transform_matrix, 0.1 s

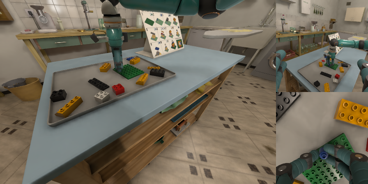R 497 -284 816, 5 -3 -100, 83 -56 6, 8, tips 0 -14 145, 12 11 146, -12 13 147. L 378 175 1136, 46 -89 -7, -89 -46 4, 126, tips 0 75 145, 12 -74 147, -12 -74 147. Base. Head -46 38. Camera 163 -62 981, 55 -57 -61, -72 -70 0
right matrix: 0.563 0.825 0.047 0.497 0.827 -0.562 -0.031 -0.284 0.000 0.056 -0.998 0.816; gripper: 0.008; thumb: 0.000 -0.014 0.145; index: 0.012 0.011 0.146; middle: -0.012 0.013 0.147
left matrix: 0.071 -0.887 0.455 0.378 -0.039 -0.459 -0.888 0.175 0.997 0.045 -0.067 1.136; gripper: 0.126; thumb: 0.000 0.075 0.145; index: 0.012 -0.074 0.147; middle: -0.012 -0.074 0.147
base: 0.000 0.000 0.000
head: -0.801 0.662

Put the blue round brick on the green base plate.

right matrix: 0.563 0.825 0.046 0.496 0.826 -0.562 -0.031 -0.285 0.000 0.055 -0.998 0.820; gripper: 0.019; thumb: 0.000 -0.020 0.145; index: 0.012 0.019 0.146; middle: -0.012 0.019 0.147
